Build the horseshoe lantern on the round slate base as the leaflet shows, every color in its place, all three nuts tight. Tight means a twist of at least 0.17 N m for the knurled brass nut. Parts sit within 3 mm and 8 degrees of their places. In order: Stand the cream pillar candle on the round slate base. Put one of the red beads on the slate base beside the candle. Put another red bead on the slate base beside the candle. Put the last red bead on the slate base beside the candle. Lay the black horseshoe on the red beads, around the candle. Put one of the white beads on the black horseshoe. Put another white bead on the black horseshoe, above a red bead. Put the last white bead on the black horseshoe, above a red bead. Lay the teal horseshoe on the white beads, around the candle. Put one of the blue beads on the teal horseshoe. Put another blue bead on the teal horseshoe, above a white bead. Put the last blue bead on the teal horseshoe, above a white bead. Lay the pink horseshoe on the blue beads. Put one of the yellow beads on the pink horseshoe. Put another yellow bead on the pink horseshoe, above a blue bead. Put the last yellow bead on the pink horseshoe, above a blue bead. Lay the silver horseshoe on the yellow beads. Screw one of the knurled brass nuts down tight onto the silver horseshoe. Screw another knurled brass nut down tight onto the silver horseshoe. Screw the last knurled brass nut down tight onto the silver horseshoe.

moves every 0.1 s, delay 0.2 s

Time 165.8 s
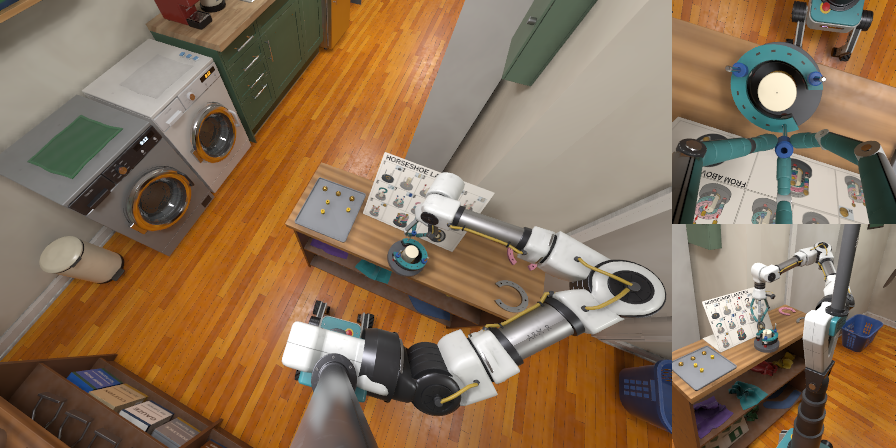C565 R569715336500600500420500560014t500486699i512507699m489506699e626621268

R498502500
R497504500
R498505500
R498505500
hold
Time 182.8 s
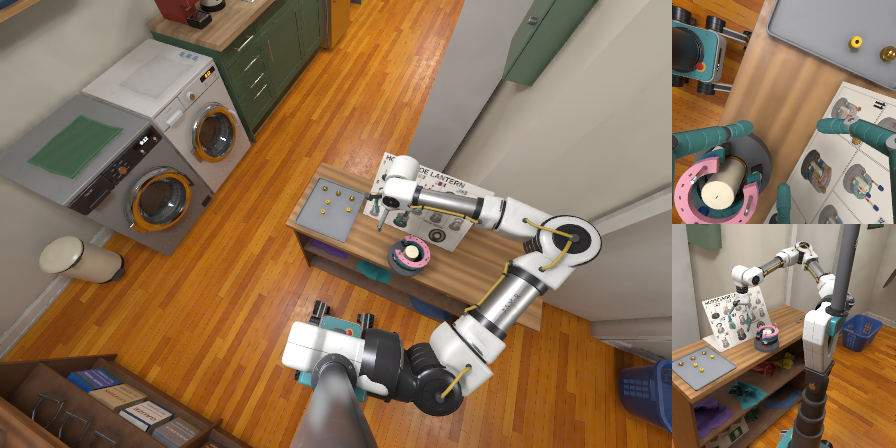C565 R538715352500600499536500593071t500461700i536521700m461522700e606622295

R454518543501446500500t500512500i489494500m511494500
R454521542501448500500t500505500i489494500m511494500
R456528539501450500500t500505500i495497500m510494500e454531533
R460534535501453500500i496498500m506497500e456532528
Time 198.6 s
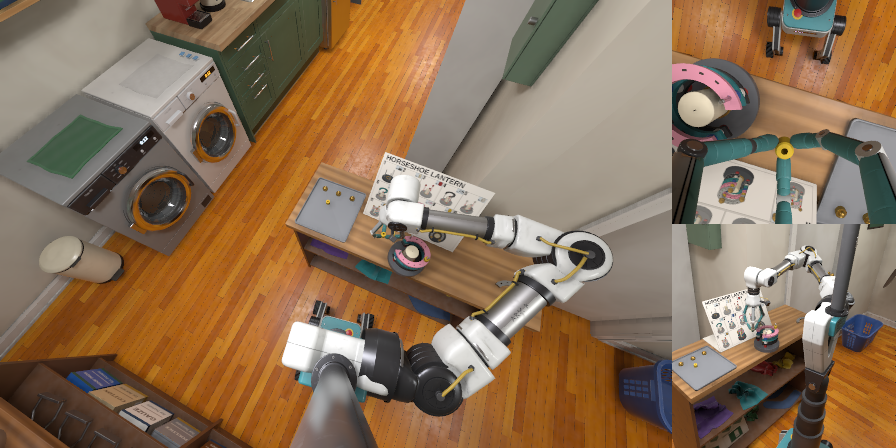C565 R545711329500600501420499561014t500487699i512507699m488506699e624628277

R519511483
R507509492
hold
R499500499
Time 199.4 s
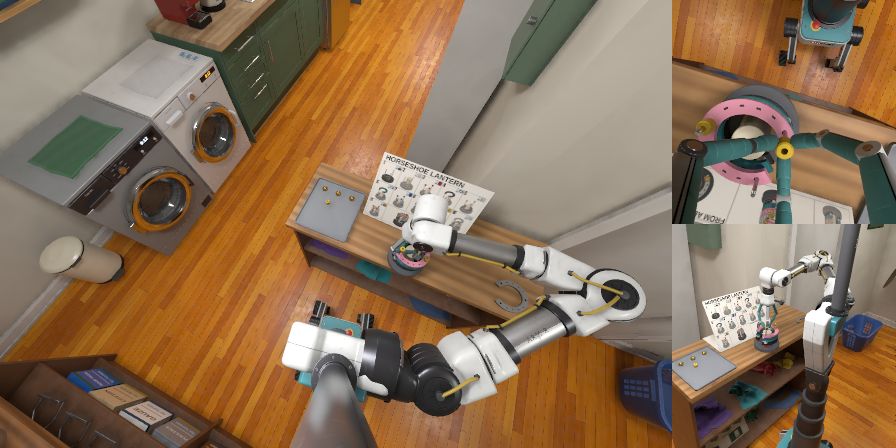C565 R556715319500600500420500560014t500487699i512507699m488506699e630632267

R498505500e501500498
R498506500e502503498
R498506500e502505499
Re503506498
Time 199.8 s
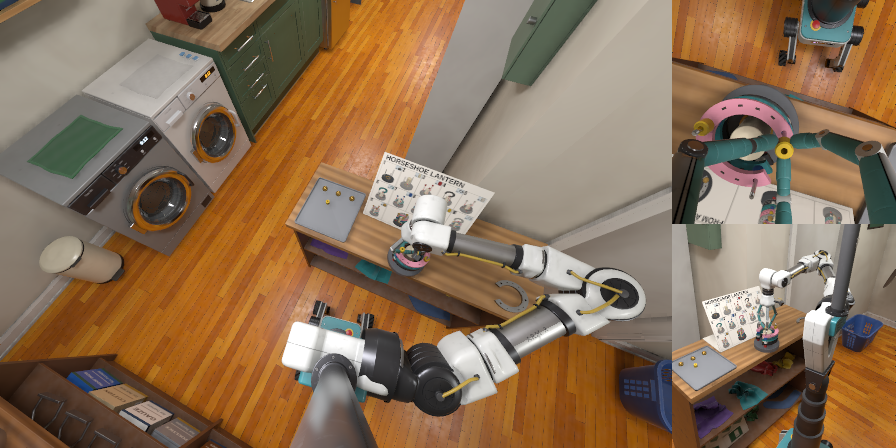C565 R556716320500600500420500561014t500487699i512507699m488506699e630632268

R499501499
hold
hold
hold
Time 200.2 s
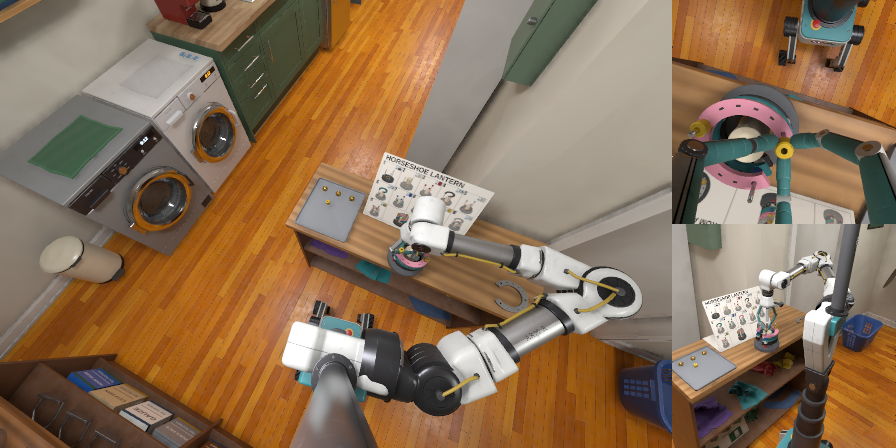C565 R556718320500600500420500560014t500487699i512507699m488506699e630633268

R499502500
R499505499
R499511499
R498516499
R498516499
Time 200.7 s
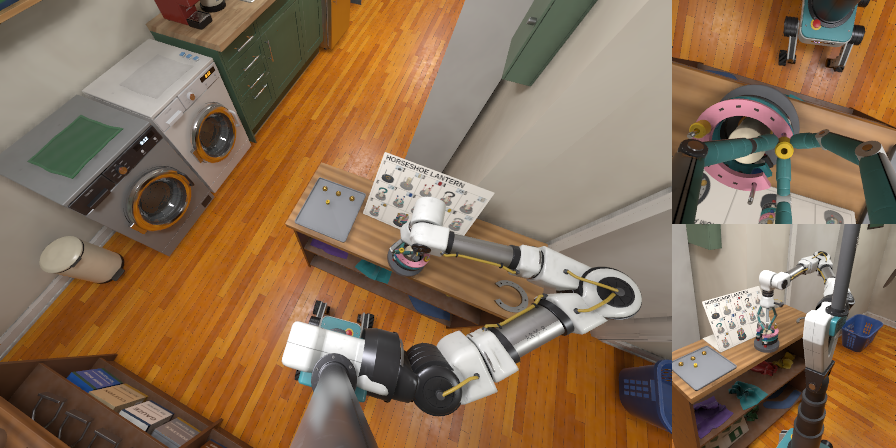C565 R556719320500600500420500561014t500487699i512507699m488506699e630634268

R499512499
R499506499
hold
hold
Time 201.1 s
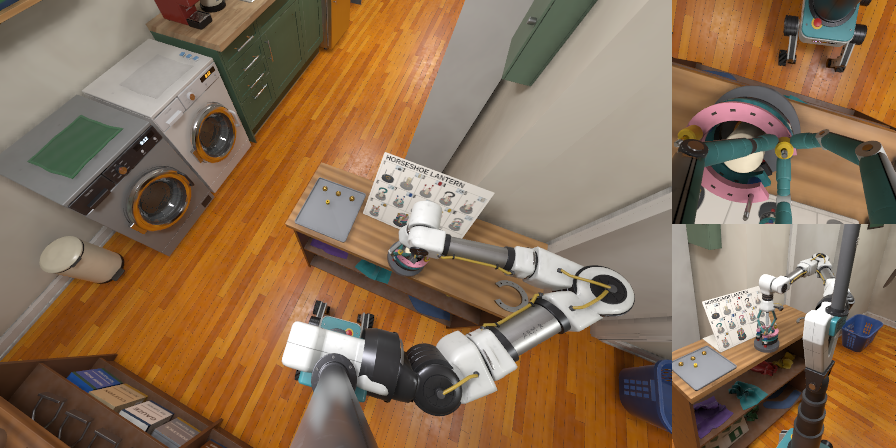C565 R556724320500600500420500560014t500487699i512507699m488506699e630637269

hold
R499500499t500502499i496498499m504498499
R499501499t500501500i500500501m500500501
Rt500499500i501501500m499500500
R498497500t500498500i501501499m499500499
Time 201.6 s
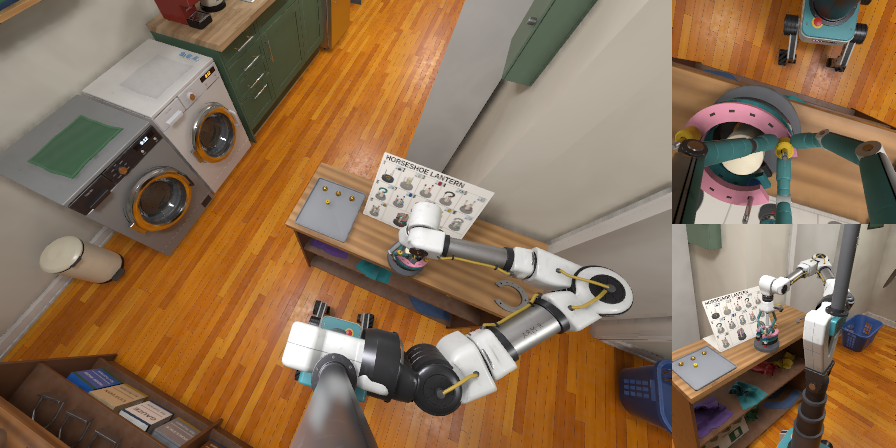C565 R556725320500600500420500560015t500487699i512507699m487507700e631637269

R498484500t500497500i502501499m498501499e501490494
R496469502t500497500i502501500m498501500
R485460513t500496500i503501500m497502500
R470462527i503501500m497502500
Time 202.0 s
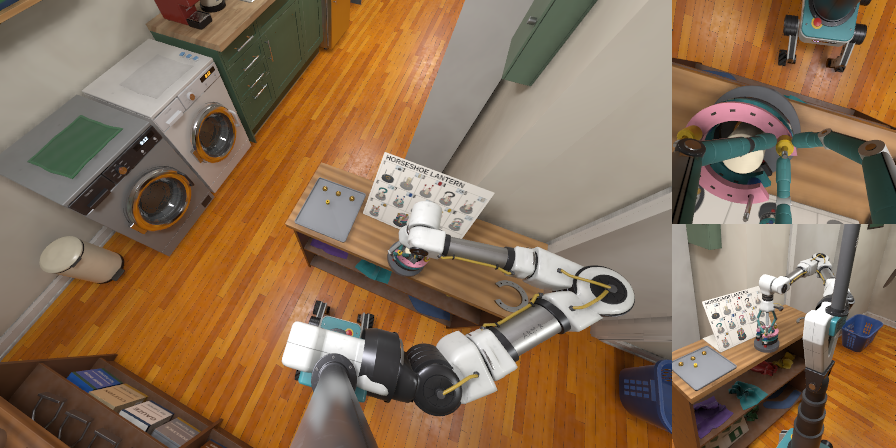C565 R556721320500600500420500561020t500483699i514509699m485508699e630634268

R455477543t500498500
R446493552i501501501e456488558
R442505555e450495560
R441510556e447501557
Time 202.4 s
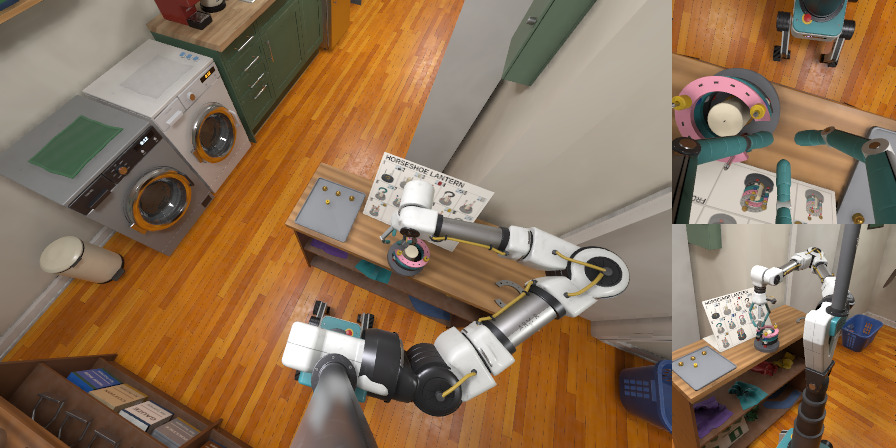C565 R543712332500600499420501561027t500480699i517510699m483510699e618627283

R441513556m500501501e446509553
R442514556e444512548
R442515556e441515544
R442515555e439516539
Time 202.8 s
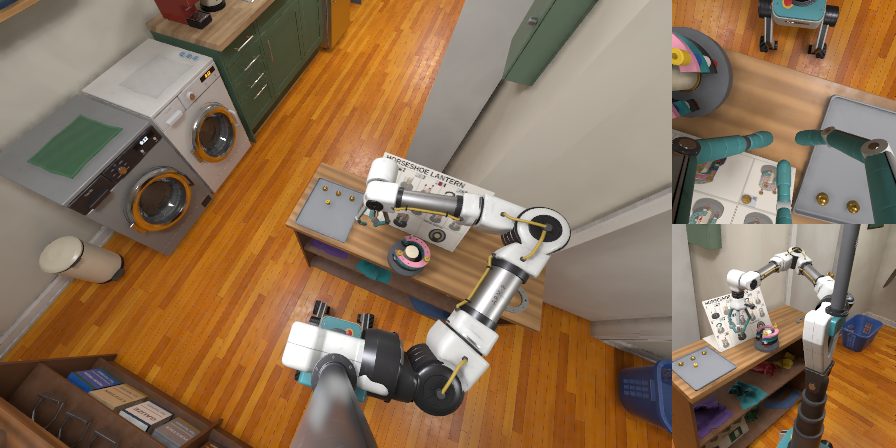C565 R523716352501600499420501561028t500480699i517510700m482510700e598629303

R442515555e434519536
R443517555e432523531
R445522555e429526526
R448528552
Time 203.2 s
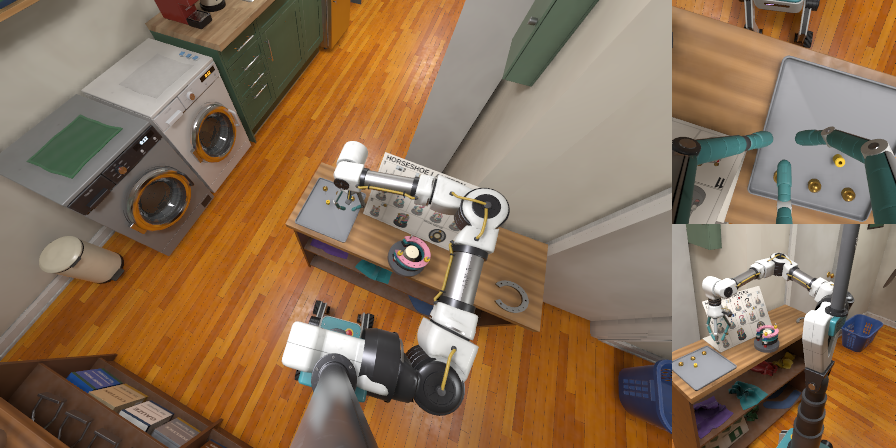C565 R503722371500600499420501560028t500480699i517510700m482511700e575635316

R458537541
R469543529
R484541516
R494532507
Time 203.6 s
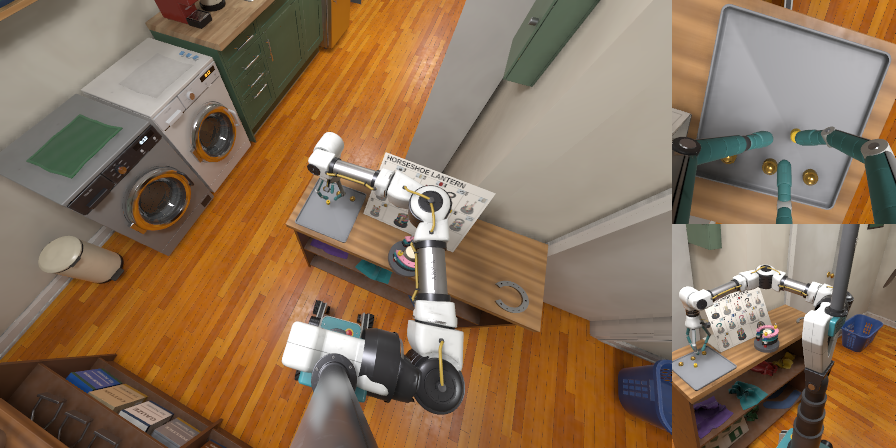C565 R488734386500600498420501561028t500480699i517510700m482511700e552646322

R499519501
hold
hold
hold
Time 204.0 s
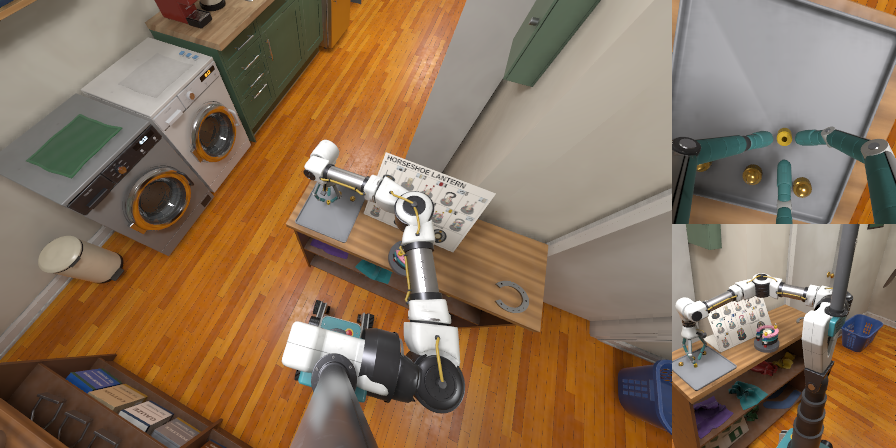C565 R487743388500600500420500560028t500480699i517510700m482511700e549652323

R500509499e497503500
R500518500
R499523499
R499519499
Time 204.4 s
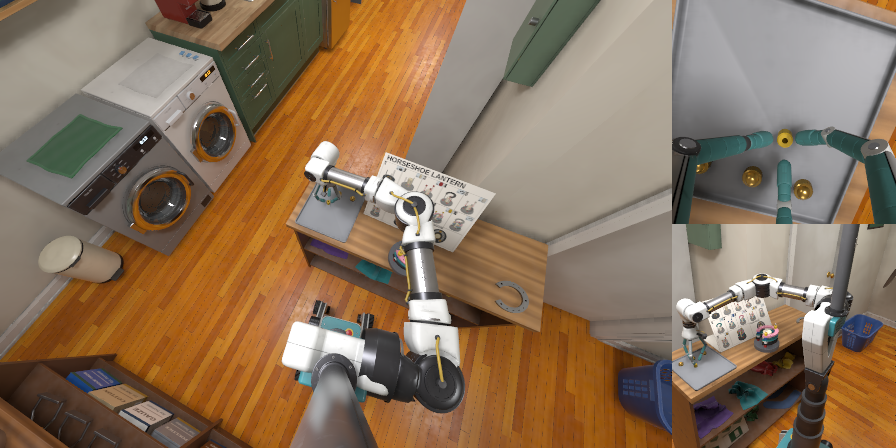C565 R487745389500600500420500560028t500480699i517510700m482511700e549653323

R499512499
hold
hold
R499499499
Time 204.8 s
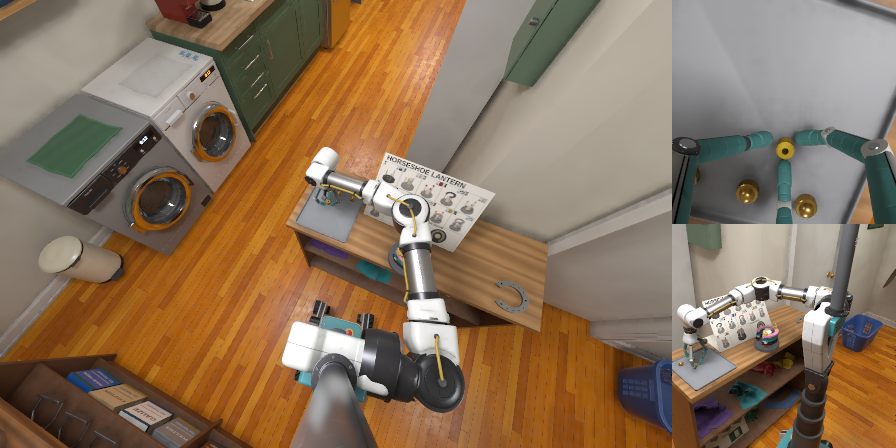C565 R487751389500600500420500561028t500480699i517510700m482511700e548656323

hold
Rt500502501i497498500m503498500
Rt500504501i495497500m505497500
Rt500505500m505497500
Rt500502499i498499499m502498499
Rt500507498i493496497m507495497
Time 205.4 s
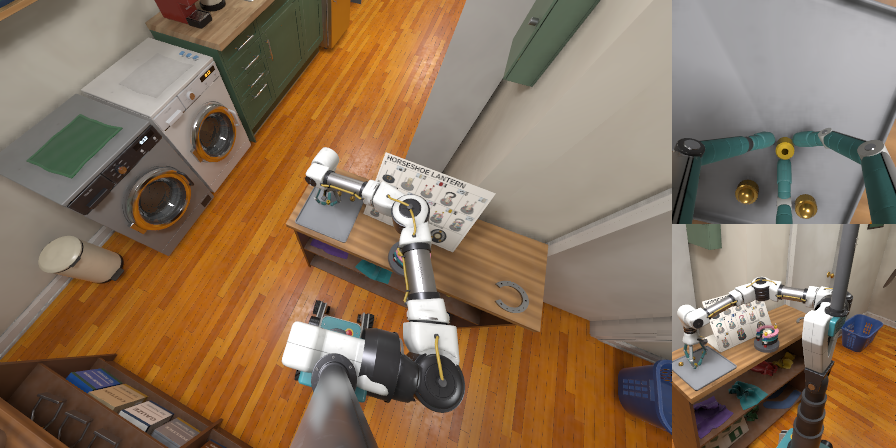C565 R487751389500600500420500560018t500484700i513508700m487508700e548656323

Rt500508498i491494497m510494497
R499496499m509495497
R499484499
R501468498i492496497
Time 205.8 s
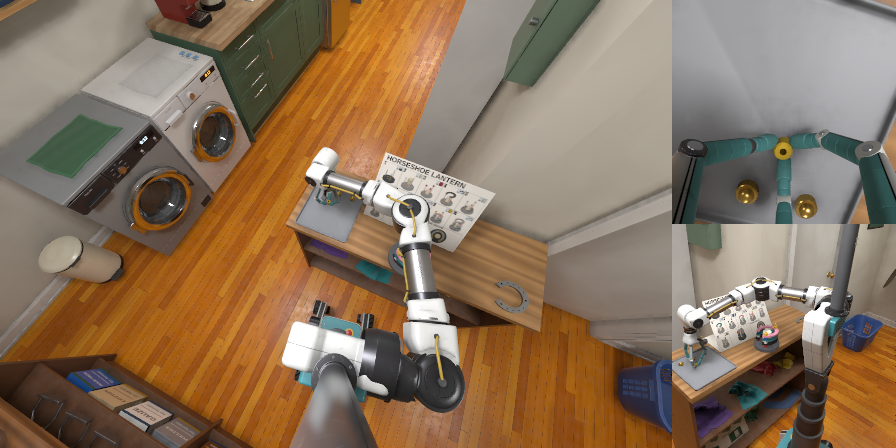C565 R487751389500600500420500561014t500486699i511506699m488507699e548656323

R509450493e518471498
R519439486e531460495
R534441476
R546450468
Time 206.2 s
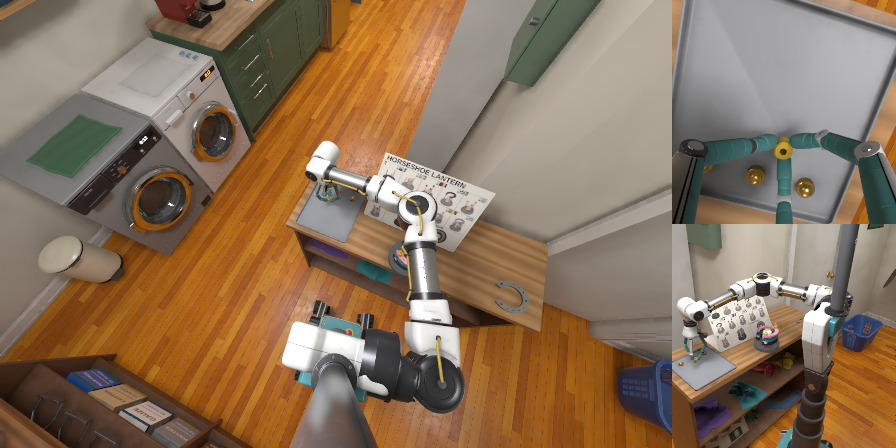C565 R490736387500600500420500561014t500486699i511507699m489507699e554647322

R557463461e571471478
R562471459e570475474
R563477457e569480469
R563480456e566484465
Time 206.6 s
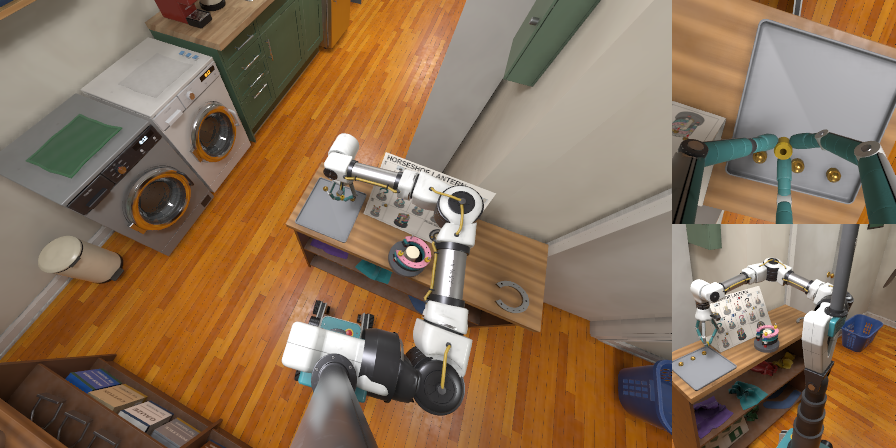C565 R508721375500600501420499561014t500486699i511507699m489507699e578635315

R563482456e564489461
R563482457e562491456
R564484456e559494452
R564486456e556496448
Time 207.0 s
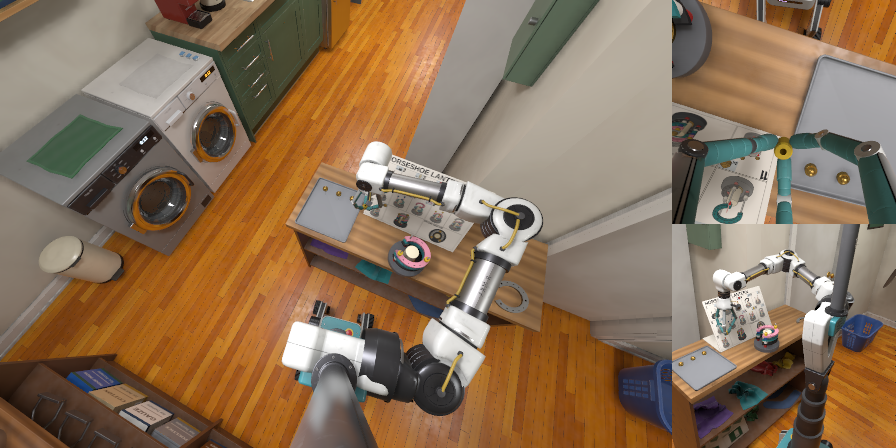C565 R530715361500600501420499561014t500486699i511507699m489507699e601630302

R564490456e553501445
R563493457e550506442
R559498460e543511445
R551502464e536513449
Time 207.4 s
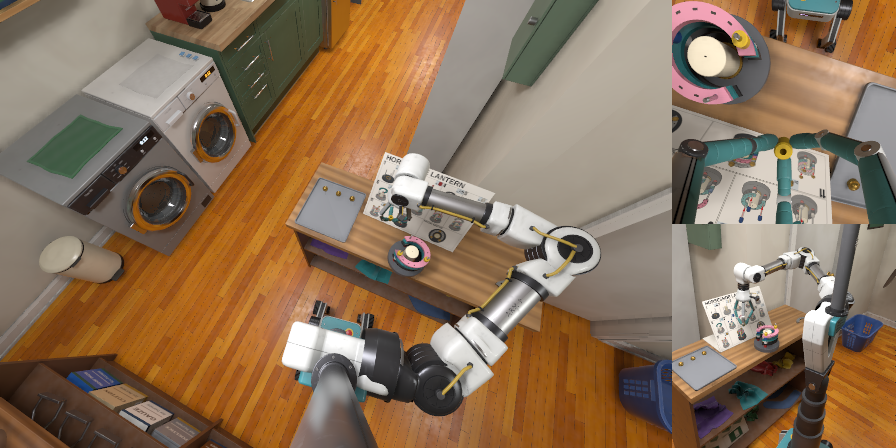C565 R553711346500600501420499561014t500486699i511507699m489507699e620629283

R536507474e524511463
R521511484
R509509493
hold
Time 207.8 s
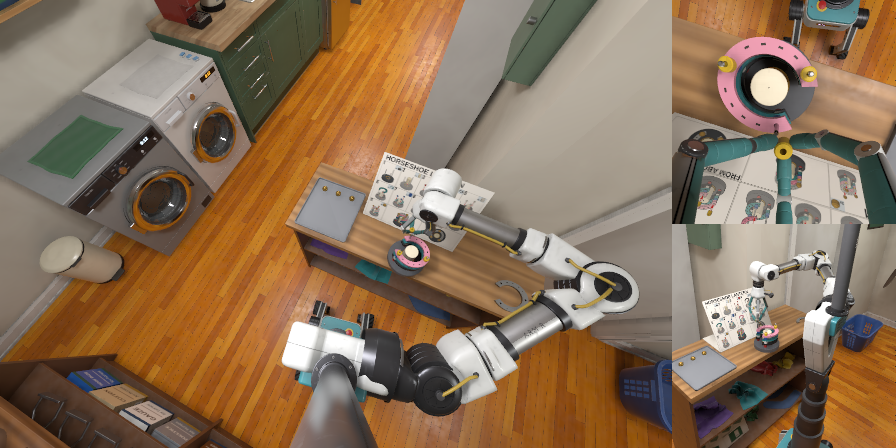C565 R567713336500600501420499561014t500486699i511507699m489507699e629633269

R499500499
Ri491497497m508494497
hold
hold
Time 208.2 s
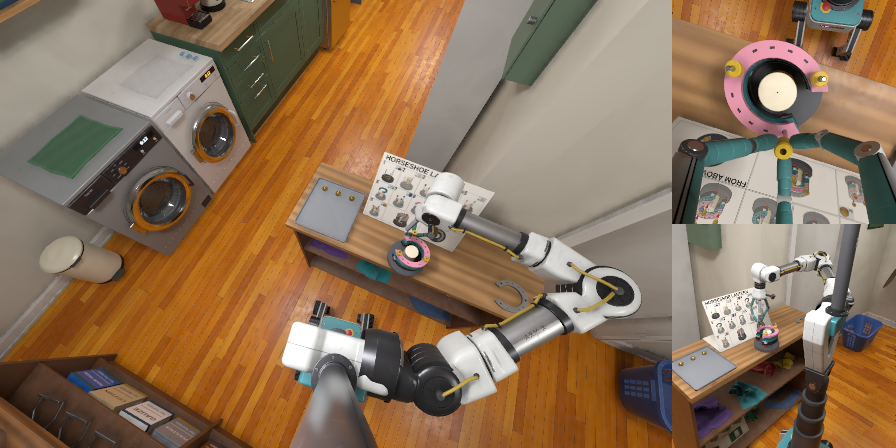C565 R568715336500600500420500561014t500486699i511507699m488507699e630633268

hold
R498500500
R498502500
R497505500t500506498i493495497m509495497
R497506500
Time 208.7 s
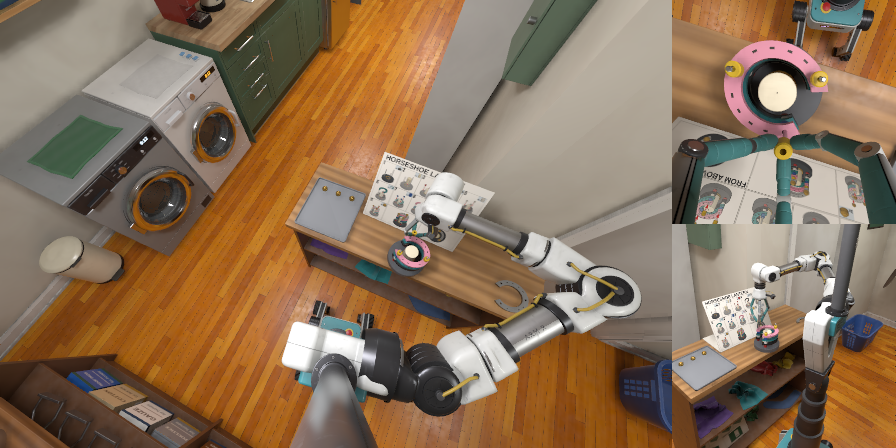C565 R568715336500600500420500560014t500486699i511507699m488506699e630634269

R497506499
R498504499
R499502499
hold
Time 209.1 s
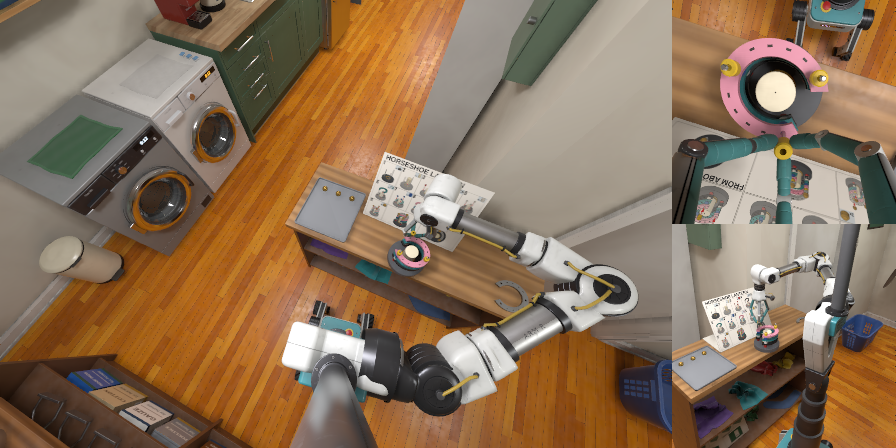C565 R568717336500600500420500560014t500486699i511507699m488507699e630635269

hold
hold
R498501499
R498505499
R498511499
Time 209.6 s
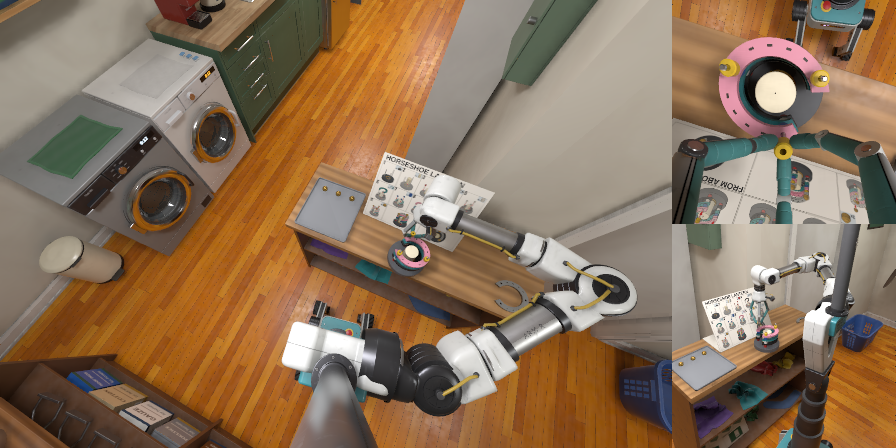C565 R568718336500600500420500561014t500486699i511507699m488507699e630635269

R499516499
R499516499
R499512499
R498506499
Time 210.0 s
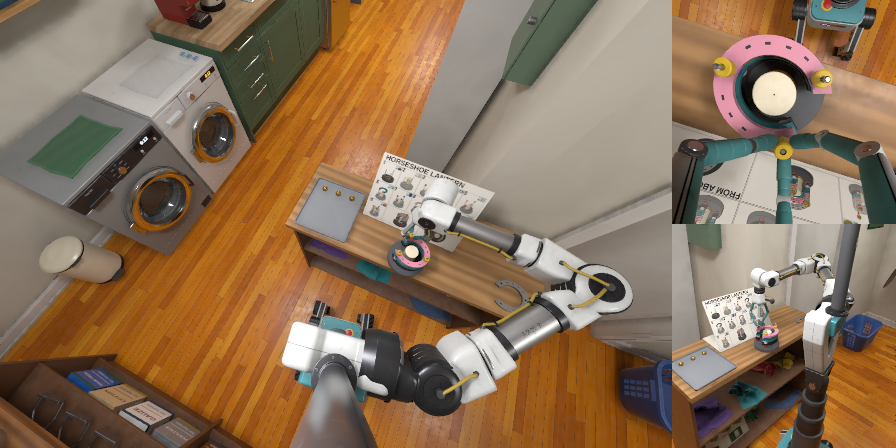C565 R568723336500600500420500561014t500486699i511507699m488507699e630637270

hold
hold
R499499500
hold
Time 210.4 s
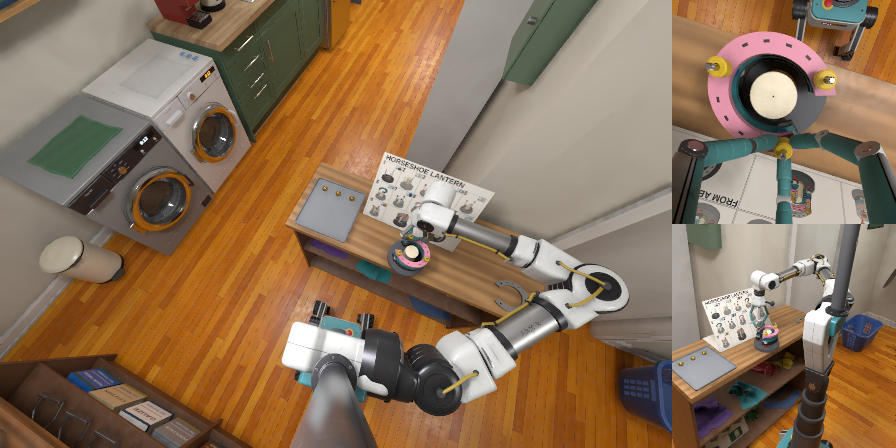C565 R568725336500600500420500561014t500487699i511507699m488507699e630638270

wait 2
Rt500503499i496498499m505497498
R499499499t500499500i500500501m500500501
Ri501500500m499501500
R499497499t500499500i501501500m499501500
R498484499t500498500i502501499m498501499
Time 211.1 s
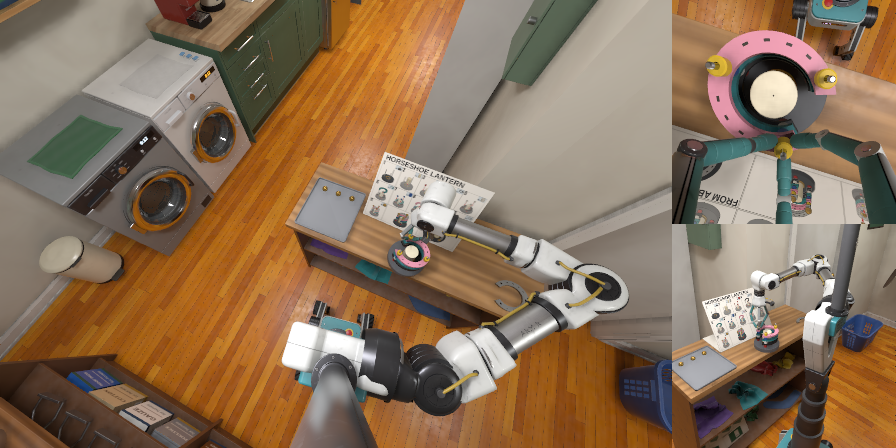C565 R568725336500600500420500561017t500485699i512507700m487508700e630638270

R501470498t500497500i502501500m498501500e501487492
R516461490500499500500t500492500i507504500m493504500e508487476
R535462480t500487500i512507500m488506500e516493458
R553477470500497500500t500484500i515509500m485508500e523507442
